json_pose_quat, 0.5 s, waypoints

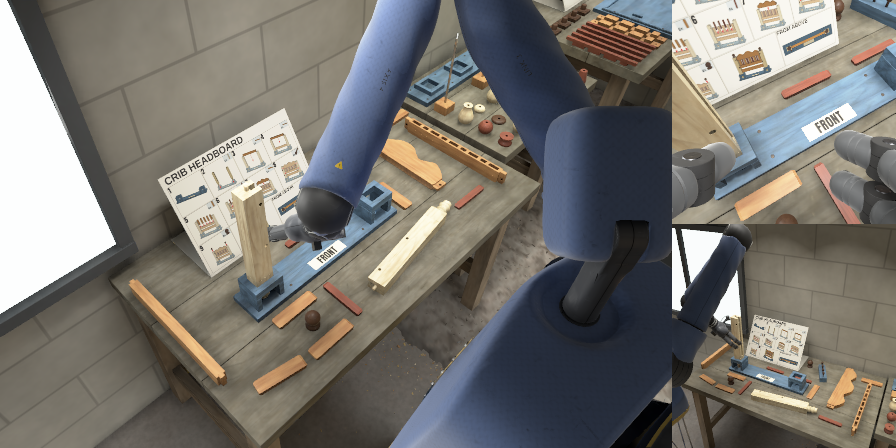R 618 -21 998, 56 -22 -80, -43 -90 -6, 67, tips 0 -45 176, 15 44 178, -15 44 178. Base. Camera -37 426 1889, 52 -43 -74, -63 -78 1
{"arm": {"position": [0.618, -0.021, 0.998], "rotation": [0.043, 0.922, -0.219, 0.315], "gripper": 0.067, "thumb": [0.000, -0.045, 0.176], "index": [0.015, 0.044, 0.178], "middle": [-0.015, 0.044, 0.178]}, "base": [0.000, 0.000, 0.000]}

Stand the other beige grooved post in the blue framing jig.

{"arm": {"position": [0.618, -0.021, 0.999], "rotation": [0.043, 0.922, -0.219, 0.316], "thumb": [0.000, -0.046, 0.176], "middle": [-0.015, 0.045, 0.178]}, "base": [0.011, -0.113, 0.109]}
